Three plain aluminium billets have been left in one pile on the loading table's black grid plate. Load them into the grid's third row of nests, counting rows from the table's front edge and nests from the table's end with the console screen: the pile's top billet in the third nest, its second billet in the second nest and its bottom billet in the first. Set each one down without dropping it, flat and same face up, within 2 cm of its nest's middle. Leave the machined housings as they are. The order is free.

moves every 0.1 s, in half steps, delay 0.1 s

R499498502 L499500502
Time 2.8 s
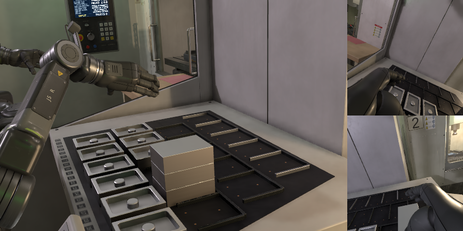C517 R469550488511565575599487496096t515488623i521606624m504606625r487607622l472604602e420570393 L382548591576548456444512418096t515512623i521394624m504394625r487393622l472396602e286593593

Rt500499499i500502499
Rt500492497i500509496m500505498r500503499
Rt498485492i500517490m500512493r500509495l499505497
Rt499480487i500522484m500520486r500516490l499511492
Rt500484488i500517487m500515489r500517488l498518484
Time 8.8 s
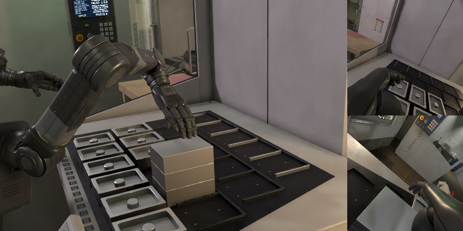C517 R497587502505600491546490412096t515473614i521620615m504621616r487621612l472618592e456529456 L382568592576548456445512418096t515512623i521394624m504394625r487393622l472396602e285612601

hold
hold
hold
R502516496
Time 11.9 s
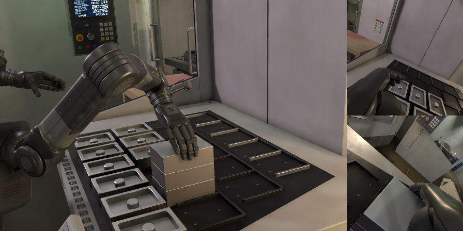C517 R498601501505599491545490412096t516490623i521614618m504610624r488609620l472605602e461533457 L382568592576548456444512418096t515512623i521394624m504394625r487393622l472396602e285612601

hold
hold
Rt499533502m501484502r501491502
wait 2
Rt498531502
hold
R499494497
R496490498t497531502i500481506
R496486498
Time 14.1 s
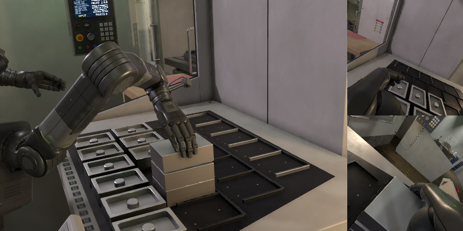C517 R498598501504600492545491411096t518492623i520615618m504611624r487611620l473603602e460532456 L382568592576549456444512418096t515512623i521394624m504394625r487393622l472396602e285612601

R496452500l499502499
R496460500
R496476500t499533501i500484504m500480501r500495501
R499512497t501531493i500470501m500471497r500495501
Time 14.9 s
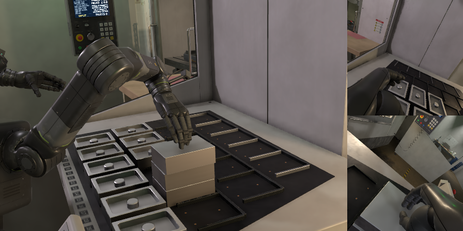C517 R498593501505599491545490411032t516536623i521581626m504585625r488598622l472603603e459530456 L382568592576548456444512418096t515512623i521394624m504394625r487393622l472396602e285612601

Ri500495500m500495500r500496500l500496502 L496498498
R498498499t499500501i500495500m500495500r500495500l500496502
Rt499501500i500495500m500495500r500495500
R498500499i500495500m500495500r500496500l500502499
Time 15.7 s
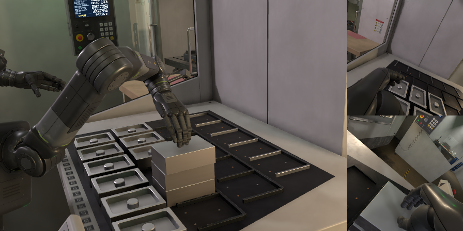C517 R497592502505600491545490411018t515537624i521568625m504572625r488588622l472602604e458530456 L382568592576548456444512418096t515512623i521394624m504394625r487393622l472396602e285612601

Rt500502500i500495500m500495500r500495500
Rt500502500i500495500m500495500r500495500l500503498
Rt500503500i500494500m500495500r500495500l500503498
Ri500494500m500495500r500495500
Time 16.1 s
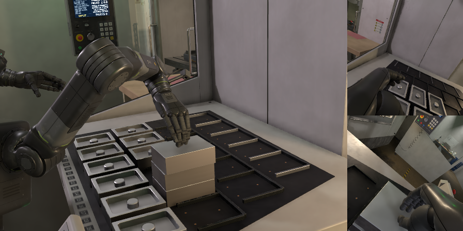C517 R497592502505600491545490411008t515540624i521560626m504565625r488581622l472606601e458530456 L382568592576548456444512418096t515512623i521394624m504394625r487393622l472396602e285612601

Rt500503500i500494500m500495500r500495500
Rt500503500i500494500m500495500r500495500
R498498499t500497500i500499500m500496500r499487500l498487506
R498482499t500486500i500508500m500503500l499466509
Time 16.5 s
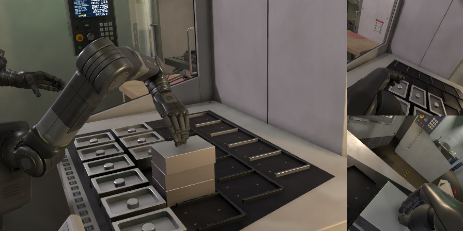C517 R497592502504600491545490411001t515542624i521555626m504560625r488574622l472604602e459530456 L382568592576548456444512418096t515512623i521394624m504394625r487393622l472396602e285612601

R496462498t500478499i500514500m500510500r500496500l502469507
R496464498t500479500i500517500m500514500r501507500l502486502
Rt500482500i500518500m500515500r500514500l501505500
Rt500484500i500518500m500516500r500516500l500514500
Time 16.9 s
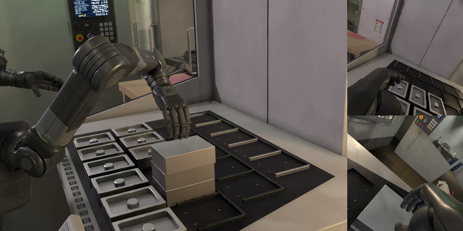C517 R497587501504600491545490411040t515518624i521573626m504573625r488575622l472578609e457528456 L382568592576548456444512418096t515512623i521394624m504394625r487393622l472396602e285612601

Rt500484500i500518500m500518500r500518500l500515498
Rt500483500i500518500m500519500r500517500l500514496
Rt500484500i500515500m500519500r500515499l500513495
Rt500482497i500516497m500518498r500515499l499514493
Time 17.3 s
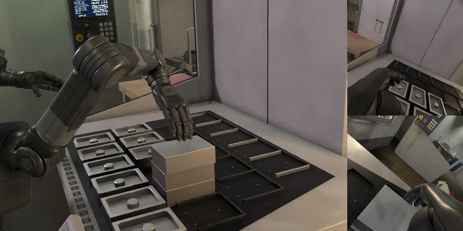C517 R497587502504600491545490411084t515497625i521597626m504596626r487596622l472597606e457528456 L382568592576548456444512418096t515512623i521394624m504394625r487393622l472396602e285612601

Rt500482494i500517494m500518495r500518496l500511494
Rt500483492i500514493m500517492r500520492l500511492
Rt502486492i500514491m500513492r500513493l499513490
Rt499492495i500509494m500508495r500508494
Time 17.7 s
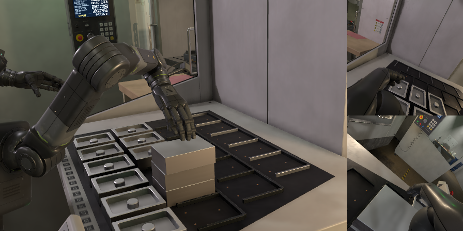C517 R497587502504600491545490411096t516475616i521617617m504619617r487619614l472613596e457528456 L382568592576548456444512418096t515512623i521394624m504394625r487393622l472396602e285612601

Rl499507494
Rt499499499
R499496497500502500500
R500496496500504500500
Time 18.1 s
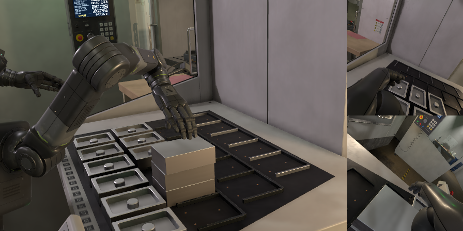C517 R498587501504600491544490411096t515473615i521620615m504621616r487621612l471618592e457528456 L382568592576548456444512418096t515512623i521394624m504394625r487393622l472396602e285612601

R500498496
hold
hold
hold
R501512494500498500500
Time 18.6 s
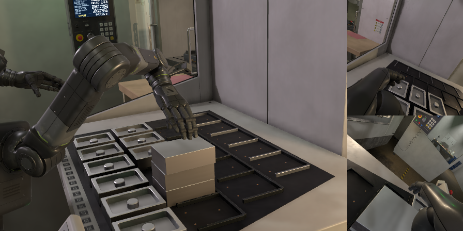C517 R498587501504600491543490410096t515473615i521620615m504621616r487621612l471618592e457529456 L382568592576548456444512418096t515512623i521394624m504394625r487393622l472396602e285612601

R505528491500496500500
R504540493
R500546496
R497542496
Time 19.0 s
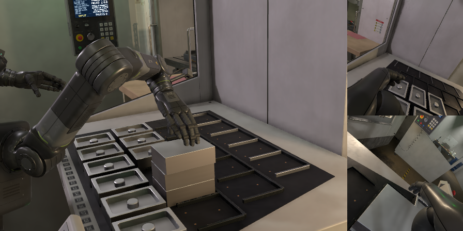C517 R499594500504600491545490411096t515473614i521620615m504621616r487621612l471618592e460532455 L382568592576548456444512418096t515512623i521394624m504394625r487393622l472396602e285612601

R496532498
R496518498
hold
hold
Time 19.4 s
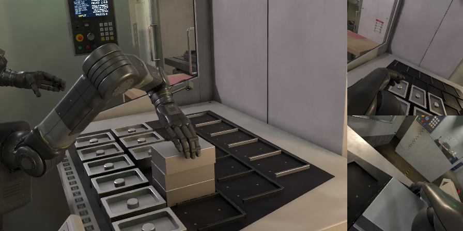C517 R499601500504599491545490411096t515473614i521620615m504621616r487621612l471618592e461533455 L382568592576548456444512418096t515512623i521394624m504394625r487393622l472396602e285612601

R497496501t500503502i500497502m500497502r500498502l500497503
Rt500505503i500494504m500495504r500496503l500495505
Rr500496503
Ri500495504m500495504r500495503l500495504
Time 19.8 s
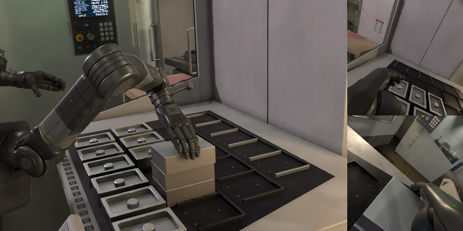C517 R499601500504599491545490411096t515477617i521616618m504617620r487617615l471613596e461533456 L382568592576548456444512418096t515512623i521394624m504394625r487393622l472396602e285612601

Ri500500499m500494503r500495503l500495504
Rt500501500i500500499m500494503r500496503
Rt500503501i500500499m500494503r500496503l500496503
Rt500503502i500501500m500495503r500496503l501494504
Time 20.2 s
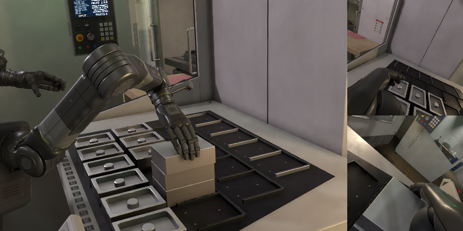C517 R499601500504599491545490411096t515480618i521616618m504611623r487612619l472608600e461533456 L382568592576548456444512418096t515512623i521394624m504394625r487393622l472396602e285612601

Rt500503503i500501500m500500499r500495503l501493504
Rt500502502m500501499r500494502
Rt500505503m500501499r500499500
Rt500508503i500496502m500498501r500498501l499503499
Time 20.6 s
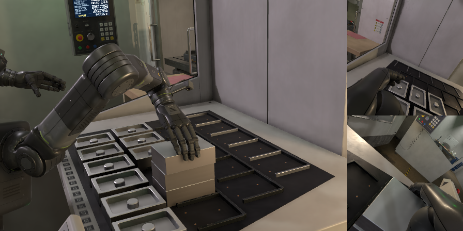C517 R499601500504599491545490411096t515482620i521617618m504612623r487610620l473603603e461533456 L382568592576548456444512418096t515512623i521394624m504394625r487393622l472396602e285612601

Rt500522504i500489504m500493501r500497501
Rt501537505i499482506m500488502r500494502
Rt501538503i499480506m500486502r501490503
Rt500533503i499480506m500486502r501490503
hold
Rr501490503
Ri500482505
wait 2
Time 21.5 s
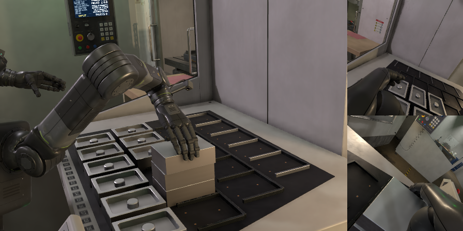C517 R499600500504599491545490411096t516490623i521614619m504610623r487610620l472606601e461533456 L382568592576548456444512418096t515512623i521394624m504394625r487393622l472396602e285612601

hold
Rt498533502m501486502
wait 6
R497494496 L498498499
R496490498
R496486500t497531502i500481506m500485502r500489503
R494482499
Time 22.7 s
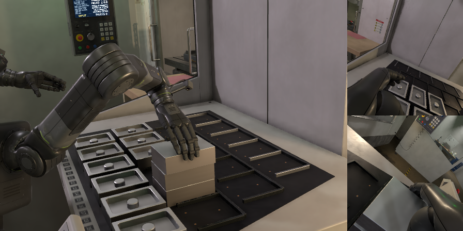C517 R499600500504599491545490411096t516491623i521614619m504611623r487610620l472606601e461533456 L382568592576549456444512418096t515512623i521394624m504394625r487393622l472396602e285612601

R494480499501500498500
R494480499
Rt500535501m500488501r501493502
R496480500
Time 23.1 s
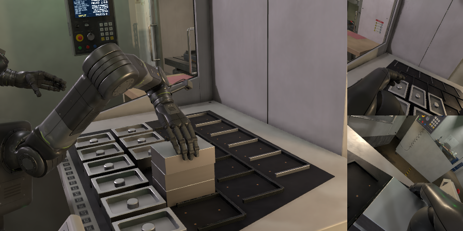C517 R498600500504600491546490411096t516491623i521614619m503610623r487610621l472606601e461533455 L382568592576549456444512418096t515512623i521394624m504394625r487393622l472396602e285612601

hold
hold
R496480500
hold
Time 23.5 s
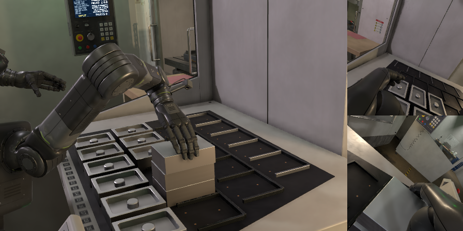C517 R498600500504600491545490411096t518492623i521615619m503611623r487611620l472606601e461532455 L382568592576549456444512418096t515512623i521394624m504394625r487393622l472396602e285612601

R496480498
hold
hold
hold
R496482500
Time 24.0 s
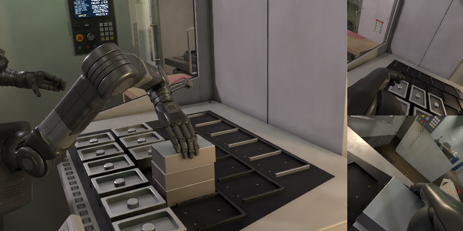C517 R499599500504600492545490411096t518492623i521615618m503611623r487611620l472606601e460532455 L382568592576549456444512418096t515512623i521394624m504394625r487393622l472396602e285612600

R496480500
hold
hold
R494470499
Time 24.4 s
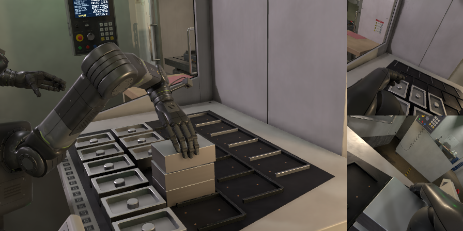C517 R499599500504600492545490411096t518492623i521615619m503611623r487611620l472606601e460532455 L382568592576549456444512418096t515512623i521394624m504394625r487393622l472396602e285612600

hold
R496476500
hold
R498484504
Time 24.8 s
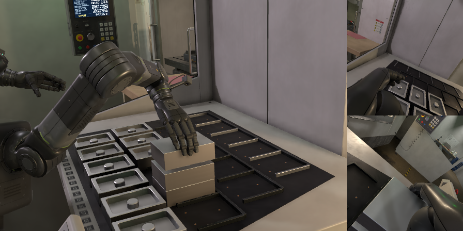C517 R498597500504600492545490411096t518492623i521615619m503611623r487611620l472606601e460532455 L382568592576548456444512418096t515512623i521394624m504394625r487393622l472396602e285612600

R498484508
R498482512
R499482518
R502482522
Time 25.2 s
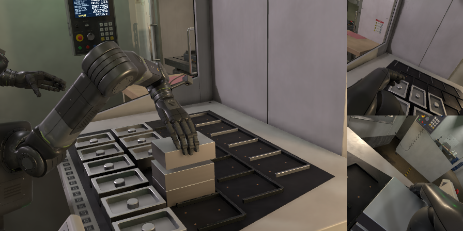C517 R499597503504600491545490411096t518492623i521615619m503611623r487611620l472606601e460531458 L382568592576549456444512418096t515512623i521394624m504394625r487393622l472396602e285612601

R502482526
R503482531
R505482537
R506482540
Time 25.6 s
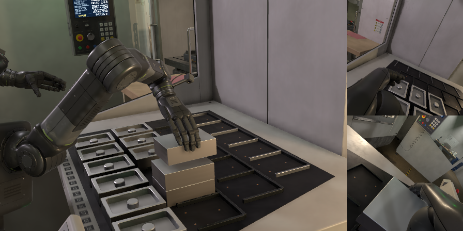C517 R501597511504600491545490411096t518492623i521615619m503611623r487611620l472606601e462531465 L382568592576549456444512418096t515512623i521394624m504394625r487393622l472396602e285612600

R508482545
R507482549
R510480553
R512480559
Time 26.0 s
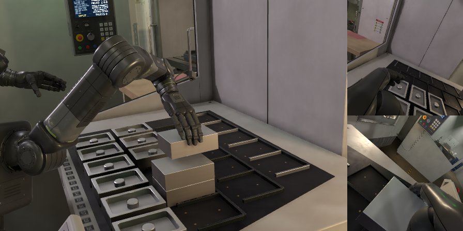C517 R504596522504600491545490411096t518492623i521615619m503611623r487611620l472606601e463530476 L382568592576549456444512418096t515512623i521394624m504394625r487393622l472396602e285612601

R512482561
R510484562
R511486563
R511488563e513526564
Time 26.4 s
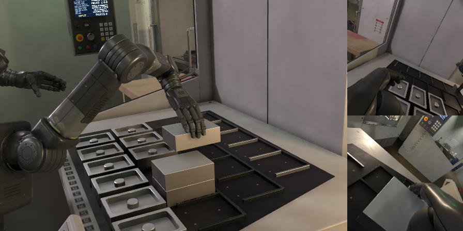C517 R507597536504599491545490411096t518492623i521615619m503611623r487611620l472606601e464531491 L382568592576549456444512418096t515512623i521394624m504394625r487393622l472396602e285612601

R512492561e517534561
R512498559e508528566
R512500559
R509502559e506536569
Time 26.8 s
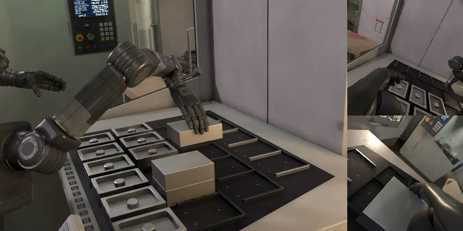C517 R511600550504600491545490411096t518492623i521615619m503611623r487611620l472606601e466537504 L382568592576549456444512418096t515512623i521394624m504394625r487393622l472396602e285612601

R510506558
R512508554e506548560
R510506549e510554553
R508506541e511556547
